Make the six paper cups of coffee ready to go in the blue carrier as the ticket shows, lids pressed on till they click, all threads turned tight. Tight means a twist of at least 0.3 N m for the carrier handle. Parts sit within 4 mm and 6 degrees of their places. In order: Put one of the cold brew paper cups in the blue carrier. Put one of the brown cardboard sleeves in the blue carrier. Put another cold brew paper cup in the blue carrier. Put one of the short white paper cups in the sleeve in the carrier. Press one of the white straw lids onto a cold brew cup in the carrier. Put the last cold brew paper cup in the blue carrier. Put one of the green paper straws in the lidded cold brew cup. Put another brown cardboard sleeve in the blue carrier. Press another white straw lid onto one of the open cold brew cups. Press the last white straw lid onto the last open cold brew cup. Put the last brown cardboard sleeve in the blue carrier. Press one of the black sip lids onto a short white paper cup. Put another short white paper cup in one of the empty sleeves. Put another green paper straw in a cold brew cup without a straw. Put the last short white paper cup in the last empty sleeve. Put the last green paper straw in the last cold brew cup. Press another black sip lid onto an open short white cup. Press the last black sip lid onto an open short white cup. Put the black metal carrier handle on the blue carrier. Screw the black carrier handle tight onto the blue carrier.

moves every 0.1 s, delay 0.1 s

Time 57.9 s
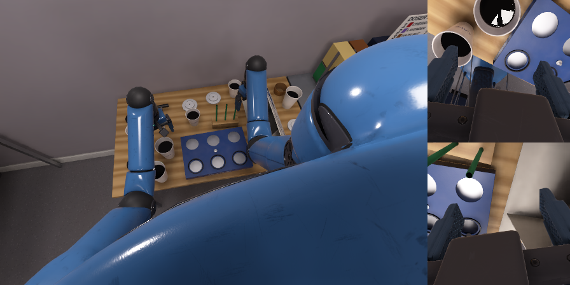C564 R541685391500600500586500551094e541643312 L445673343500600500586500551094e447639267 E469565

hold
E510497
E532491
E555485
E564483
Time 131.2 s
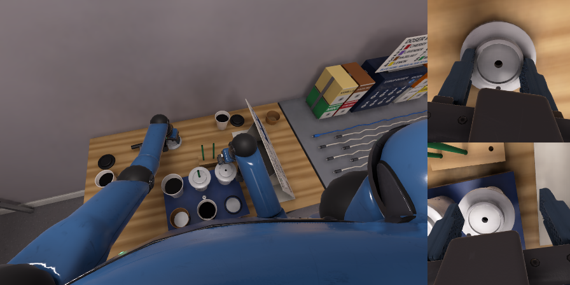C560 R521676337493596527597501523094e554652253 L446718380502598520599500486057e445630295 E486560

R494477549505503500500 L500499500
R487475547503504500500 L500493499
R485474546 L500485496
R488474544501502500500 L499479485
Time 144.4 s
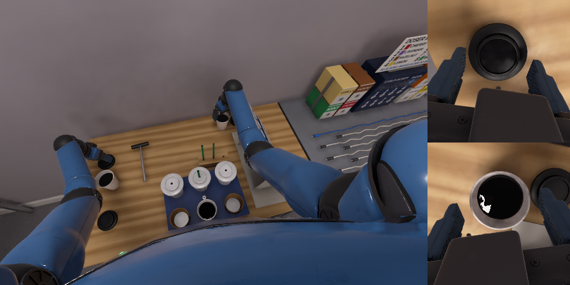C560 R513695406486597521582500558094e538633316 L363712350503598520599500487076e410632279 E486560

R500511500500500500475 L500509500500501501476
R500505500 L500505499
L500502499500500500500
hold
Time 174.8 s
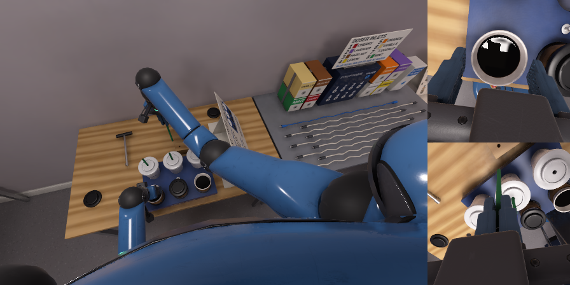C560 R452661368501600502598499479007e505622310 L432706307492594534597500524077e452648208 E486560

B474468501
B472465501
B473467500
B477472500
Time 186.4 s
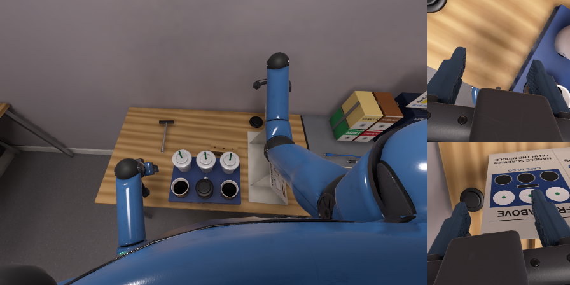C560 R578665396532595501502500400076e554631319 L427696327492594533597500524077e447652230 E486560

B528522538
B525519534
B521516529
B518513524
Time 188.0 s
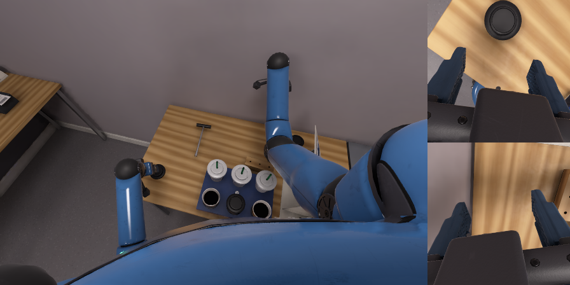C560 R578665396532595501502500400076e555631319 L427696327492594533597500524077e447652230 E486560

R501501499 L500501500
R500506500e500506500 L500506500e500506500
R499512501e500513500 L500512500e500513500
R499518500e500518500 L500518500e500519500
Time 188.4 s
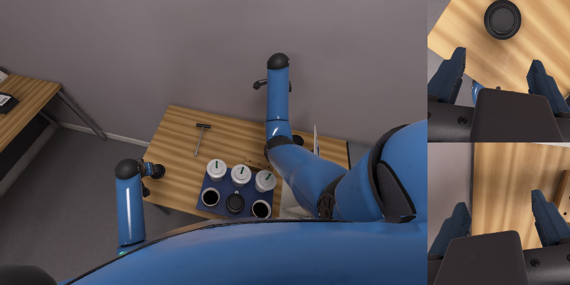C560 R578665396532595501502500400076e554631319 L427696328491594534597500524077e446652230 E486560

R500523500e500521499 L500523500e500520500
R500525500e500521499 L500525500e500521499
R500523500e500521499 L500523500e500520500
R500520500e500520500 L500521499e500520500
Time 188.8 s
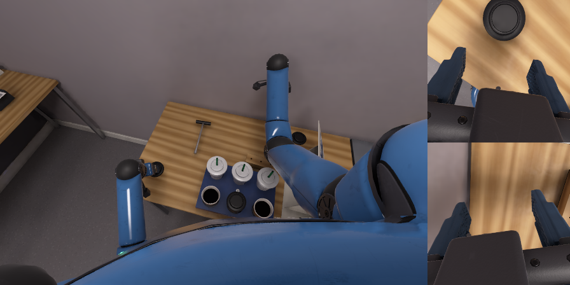C560 R578666396532595501502500400076e554631319 L427697328491594534597500524077e447652230 E486560

R500519499e500520500 L500519499e500520500
R500519500e500520500 L500519500e500520500
R500519500e500520500 L500519500e500520500
R500519500e500520500 L500519500e500520500
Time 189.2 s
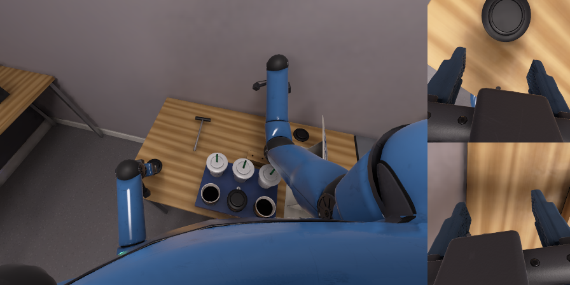C560 R578667396532595501502500400076e554631319 L427697327491594534597500524077e447652230 E486560

R500519500e500520500 L500519500e500520500
R500519500e500520500 L500520500e500520500
R500519500e500520500 L500519500e500520500
R500516499e500520500 L500516500e500520500
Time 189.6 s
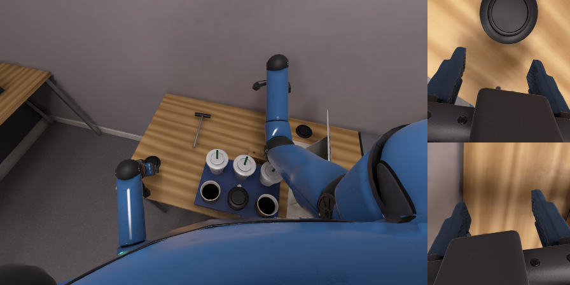C560 R578666397532595501502500400076e554631319 L427697328491594534597500524077e447652230 E486560

R500510499e500516501 L500510500e500517501
R500504500e500508501 L500504499e500509500
hold
hold
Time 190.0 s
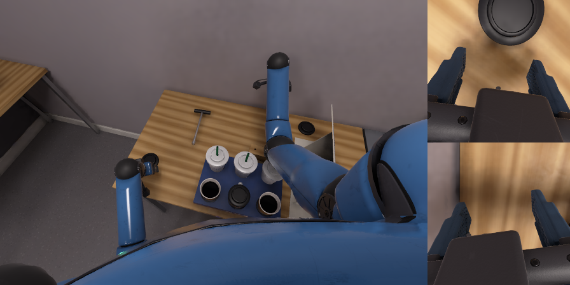C560 R578664396532595501502500400076e554631319 L427695327491594534597500524077e447652230 E486560

hold
hold
R509500501500502500500 L499497507498500500500
R519501502500505500500 L498494515496500499500
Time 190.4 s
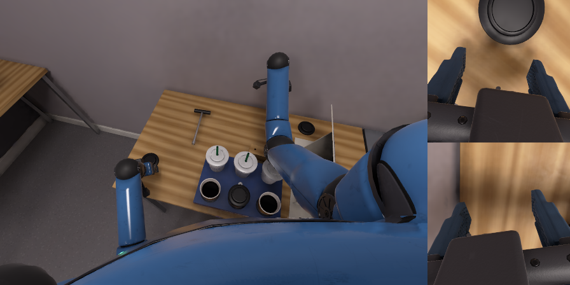C560 R578665397532595501502500400076e554631319 L427695327491594534597500524077e447652230 E486560

R531507503500508500500 L498491521495500498500
R541515501500510501500 L498489524494500498500
R545521497500510501500 L498487525493500499500
R545523493500510500500 L498487522494500499500
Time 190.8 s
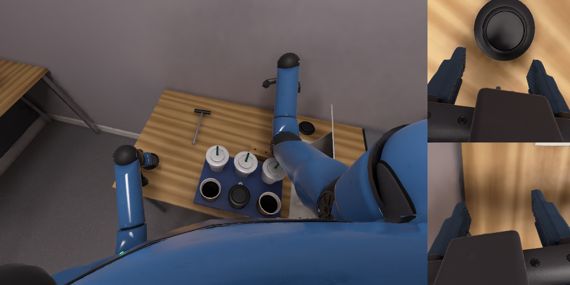C560 R591668397531595497490500400076e560628322 L426692336494596527597500524077e444652243 E486560

R543523490500510499500 L498493516496500499500
R542524487500510499500 L498500509497500499500
R543524488501509499500 L499502503
R541522490501509499500
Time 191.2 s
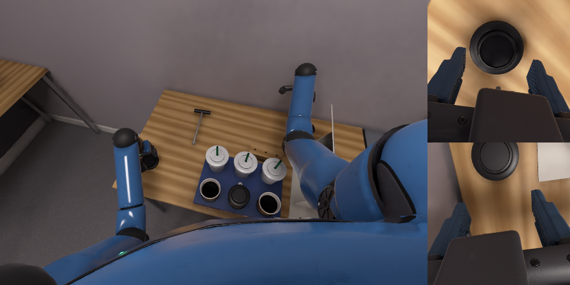C560 R610679393531595491475499403076e569627322 L426689343495598519597500524077e442650255 E486560

R530520494500507499500 L500500500
R518517497500503500500
R508509499500501500500
hold
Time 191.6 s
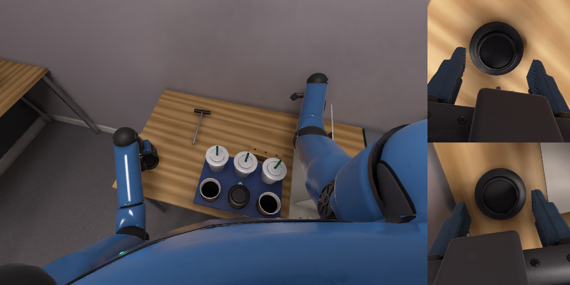C560 R624688390530595488465500406076e576622323 L425689343495598519597500524077e442650256 E486560

hold
hold
R500500500
hold
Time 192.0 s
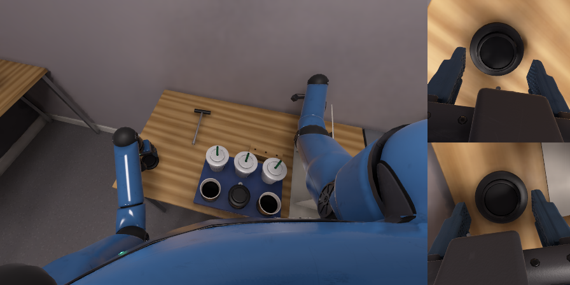C560 R624689390530595488465500406076e576622324 L426689343495598519597500524077e442650256 E486560

R500504500 L500504500
R500511500501500500500 L500511499
R499517500 L500518499
R499521500 L500521500
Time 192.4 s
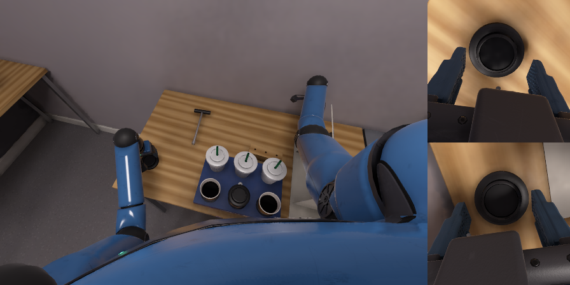C560 R624691390530595489465500406076e576622324 L425691343495598519597500524077e442650255 E486560

R500519500 L500518500
R500513500 L500513500
R500507500500500500476 L500507499501499500475
L499503499
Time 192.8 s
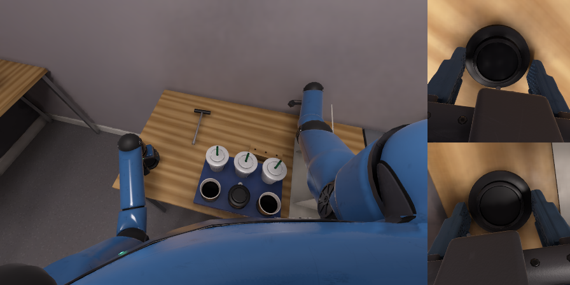C560 R624699390530595489465500406076e577619326 L425699343495598519597500524077e442650254 E486560

R500501500 L499501500500500500500
hold
hold
hold
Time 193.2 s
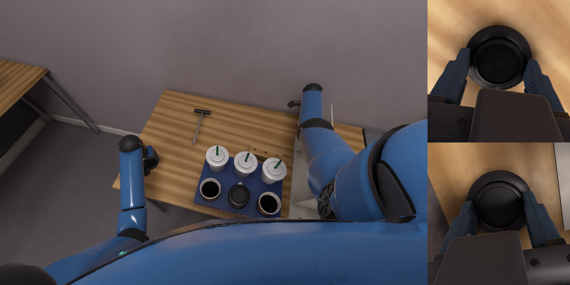C560 R624700390530595489465500406058e578618327 L425700343495598519597500525060e442650254 E486560

hold
hold
R499496500 L501496499
R497489501 L501489498500501500500
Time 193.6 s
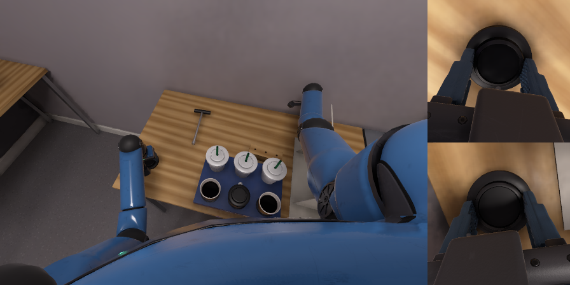C560 R624700390530595489465500406058e578618327 L425700343495598519597500525058e442650254 E486560

R489481502501497501500 L505486490500504500500
R478473504501493503500 L511488477500509500500
R468468506501490504500 L516491465500514500500
R462466508501489504500 L519492459500517500500
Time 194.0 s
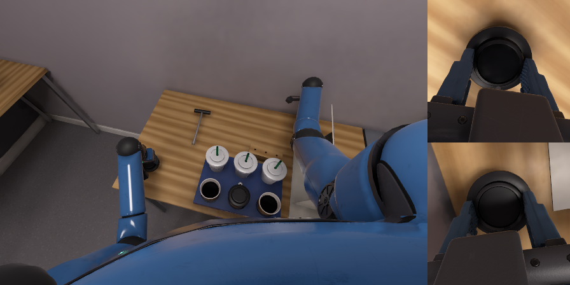C560 R617690392528596492472501404058e574624322 L429695336497598520599500515058e443651248 E486560

R459467509500488505500 L521493457500518499500
R458468510500487505500 L521493456500518499500
R457470511500486505500 L519492456501518500500
R456471510500486505500 L517492455501518500500
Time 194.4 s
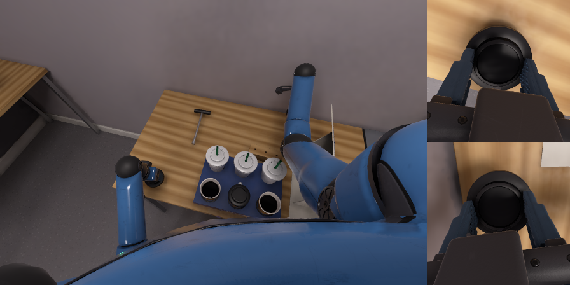C560 R599676396523597499491501400058e567629320 L438691317503598521599500488058e446652230 E486560

R455471510500486504500 L517492454501517499500
R455473510499485503500 L517493454501517499500
R453476511499484503500 L520494455500518500500
R452479511500483502500 L526495458499518500500
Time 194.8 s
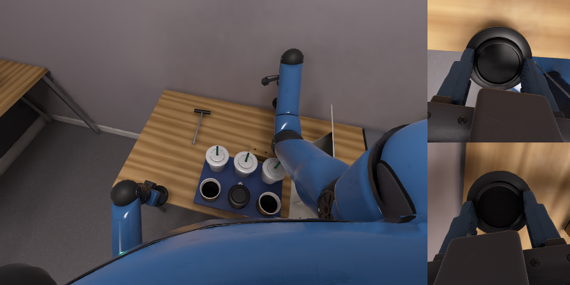C560 R579664401517598503514500401058e560628323 L445688297509597521592500461058e449649209 E486560

R452484511500483500500 L526496465498515500500
R452489510500483499500 L522498475498511501500
R452494508501483497500 L515499486498507501500
R451498506502482496500 L506500494
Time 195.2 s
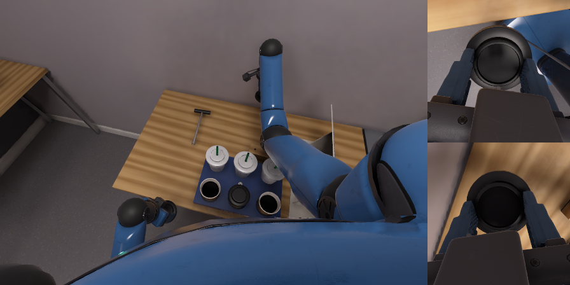C560 R558657405517598507539500408058e550626326 L456686283511598517582501443058e443643195 E486560

R450499502502482496500 L501500499
R450498498503484497500
R449496493503484497500
R450494489502484497500
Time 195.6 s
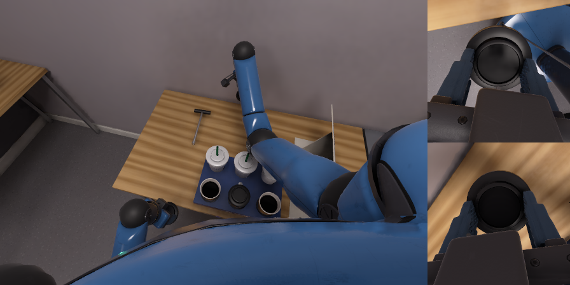C560 R536657406519597516562501421058e540627323 L456686282511598516582500442058e441643195 E486560

R451495485502485498500
R452496481502484499500
R458498476502483499500
R465500473502483499500
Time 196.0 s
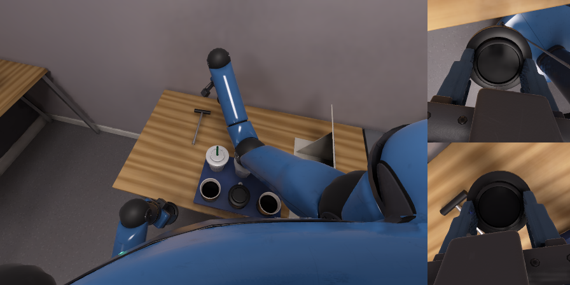C560 R514654398518595524579500439058e530630317 L456686282511598516582500442058e441643195 E486560

R473504470501482499500
R481507468500482499500
R488510467500482500500
R493513466500482500500
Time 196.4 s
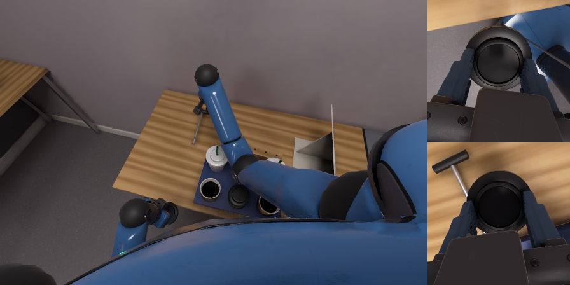C560 R503657385512595530593500463058e528637306 L456686283511598516582500442058e441643195 E486560

R498515465500482500500
R501516465500482500500
R502514469500485500500
R503511476500489500500
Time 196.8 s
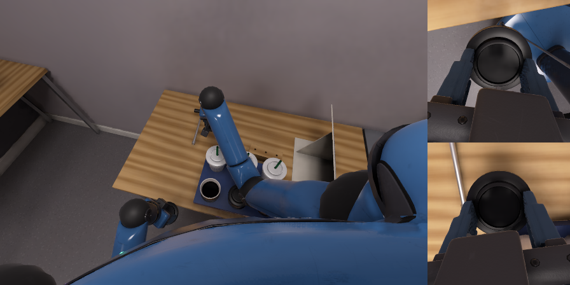C560 R502663370503595532599500490058e533646291 L456686283511598516582500442058e441643195 E486560

R503508485499493500500
R501504494499497500500
hold
hold
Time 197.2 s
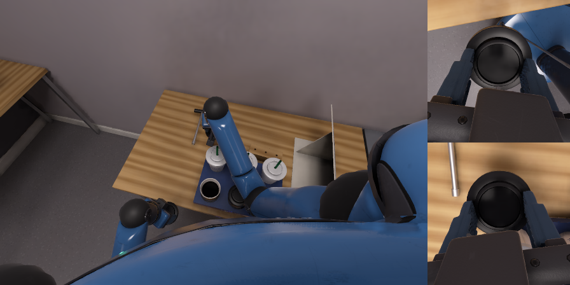C560 R503666364500595532600500499058e537648284 L456686283511598516582500442058e441643195 E486560

hold
hold
L500499499
hold
hold
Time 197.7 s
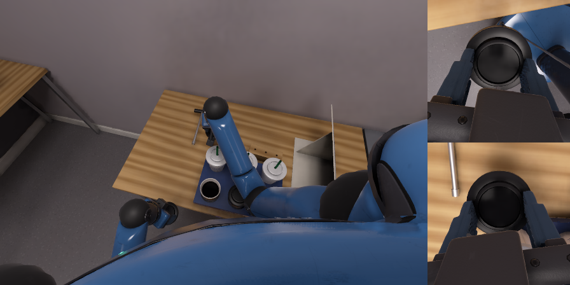C560 R503666364500595532600500498058e537648284 L456686282511598516582500442058e441643195 E486560

hold
R500497500 L501498500
R500491500e500491500 L501491500e500491500
R500483500e500482499 L500483500e501482499
R501478500e500478500 L500477500e501478500
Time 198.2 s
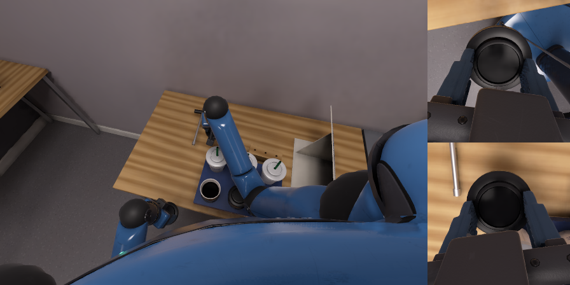C560 R503665364500595532600500498058e537650284 L457686282511598516582500442058e441644195 E486560

R501475499e499479502 L500474499e501479500
R500475500e499479502 L500476500e500480500
R500479500e499480501 L500480500e500480500
R500482500e500480499 L500482500e500480499
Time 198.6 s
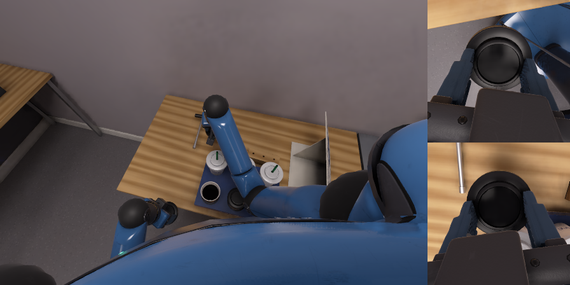C560 R503664364500595532600500498058e537649285 L456685282511598516582500442058e441644195 E486560

R500488500e501483497 L500488500e500481498
hold
hold
hold
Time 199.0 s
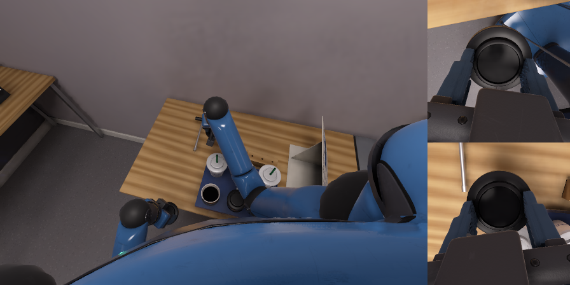C560 R503666364500595532600500498058e537648284 L456687282511598516582500442058e441643195 E486560

hold
L500499500
B500500498
B501501491
B502502481
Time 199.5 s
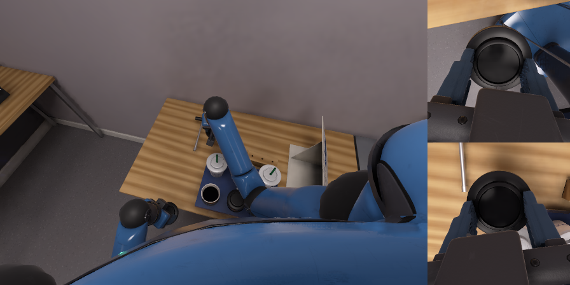C560 R503666364500595532600500498058e537648284 L457686282511598516582500442058e441643194 E486560

B502504469
B503505458
B504506448
B504506440
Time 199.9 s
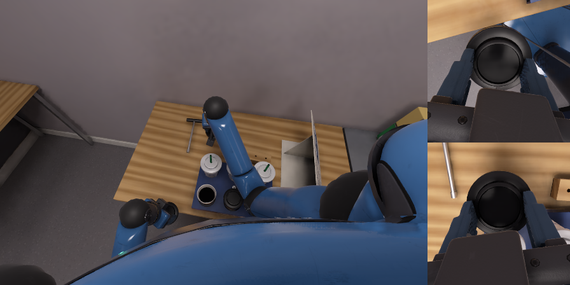C560 R503666364500595532600500498058e537648284 L456686282511598516582500442058e441643195 E486560

B505507433
B506507429
B506507425
B505508424
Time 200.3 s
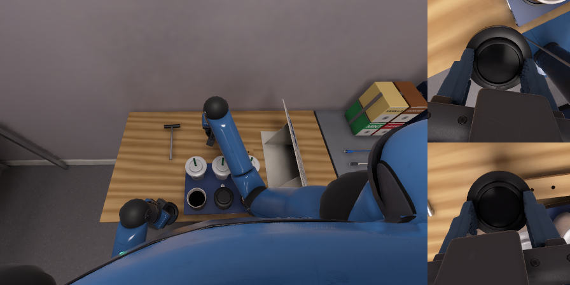C560 R503666364500595532600500498058e537648284 L456686282511598516582500442058e441643195 E486560

B505508425
B506508427
B506507431
B504506437
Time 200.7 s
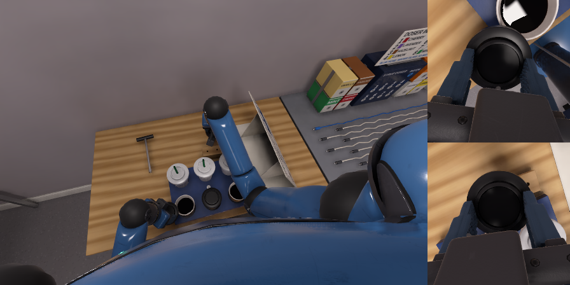C560 R503666364500595532600500498058e537648284 L457686282511598516582500442058e441643195 E486560

B504505444
B503505453
B503504464
B502503475
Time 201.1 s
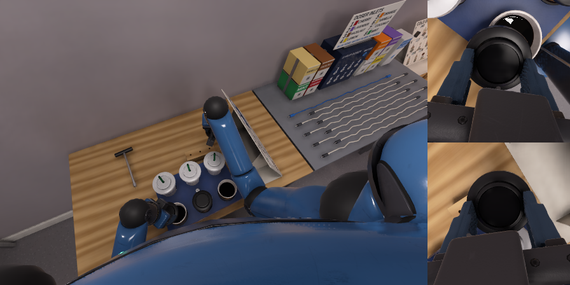C560 R503666364500595532600500498058e537648284 L456686282511598516582500442058e441643194 E486560

B501502487
hold
hold
hold
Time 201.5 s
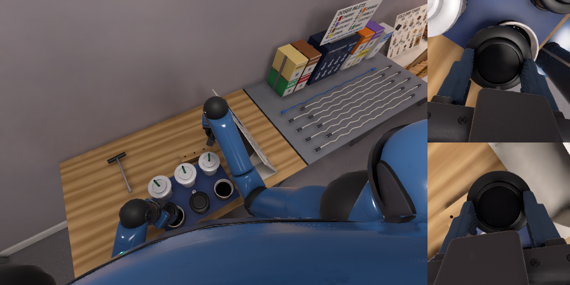C560 R503666364500595532600500498058e537648284 L457686282511598516582500442058e441643194 E486560

hold
hold
R505501494499497500500 L501501501500503500500
R510502486499493500500 L501502502500507500500
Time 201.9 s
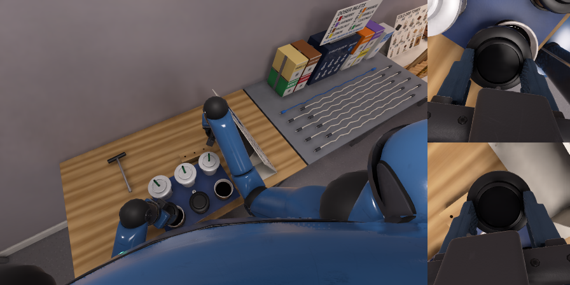C560 R503666364500595532600500498058e537648284 L456686282511598516582500442058e441643195 E486560

R516503476498488500500 L503503504500508500500
R520504469498485500500 L504504505500507500500
R520505464498484500500 L503503503
R518506461498483499500
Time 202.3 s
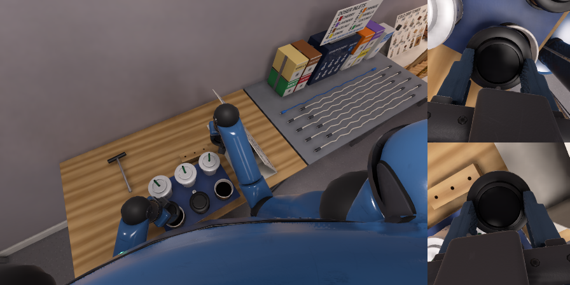C560 R510667354495595529599501515058e543651275 L458688284513598515575500434058e442644197 E486560

R514511459499483499500
R509517457500483500500 L499500500
R505521456501484500500
R503524456502485501500
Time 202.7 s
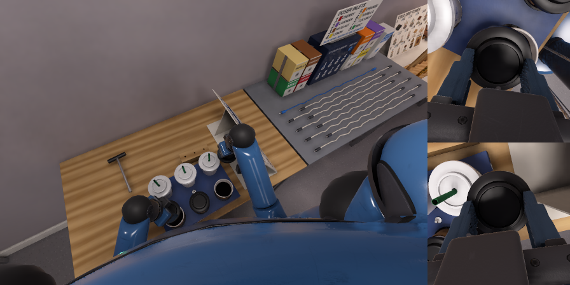C560 R516673334487596526590500543058e555652251 L458688284513598515575500433058e442644197 E486560

R502525457502485501500
R501524460501486501500
R500521470501490501500
R500517482501495501500
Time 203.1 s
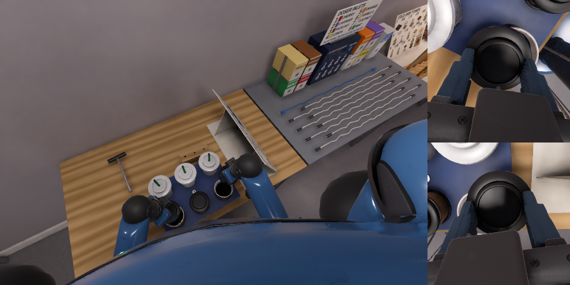C560 R516683318482595525580500560058e564647235 L458688284513598515575500433058e442644197 E486560

R500510492500498501500
hold
hold
hold
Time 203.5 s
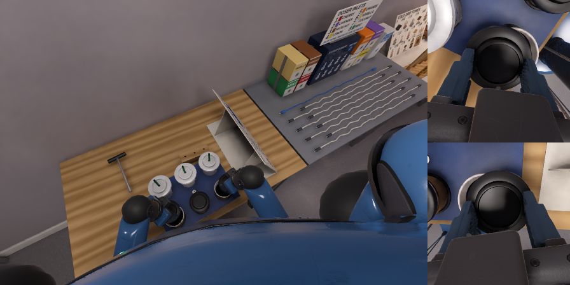C560 R516688313479595525577500564058e568645230 L458688284513598515575500433058e442644197 E486560

L506503495
L511507491
L509508492
L505508496
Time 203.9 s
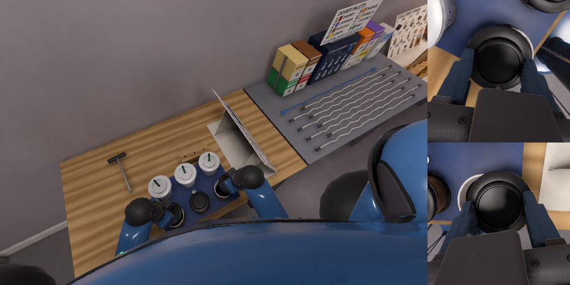C560 R516688313479595525577500564058e568645230 L460690282513598515575500434058e439643196 E486560

L502508498
R500500500 L501508499
L500509500
L500509500
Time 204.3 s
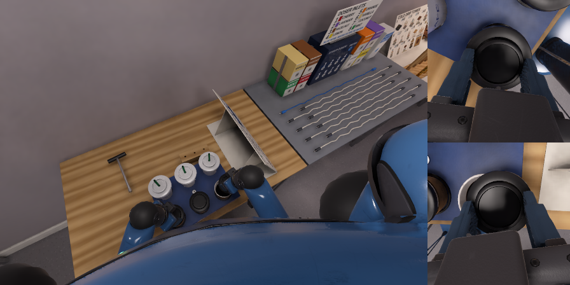C560 R516688313479595525577500564058e568645230 L461693281513598515575500434058e437642195 E486560

L500508500
L500510500
L500511500
hold
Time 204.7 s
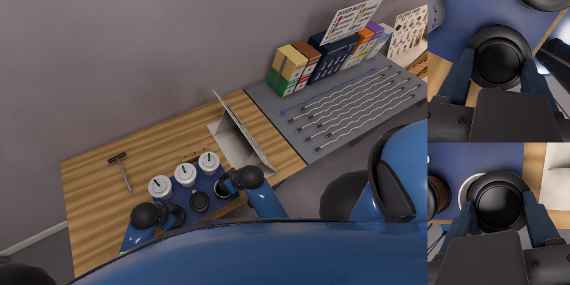C560 R516688313479595525577500564058e568645231 L461695282513598516575500433058e437642195 E486560

L499507500
L499502500
L500501500
hold
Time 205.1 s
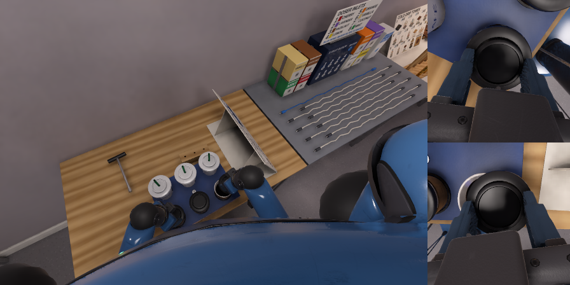C560 R516688313479595525577500564058e568645230 L461695281514598515575500433058e437642194 E486560

hold
R492503495 L500501500500500500512
R486507490 L500500500
R488509492
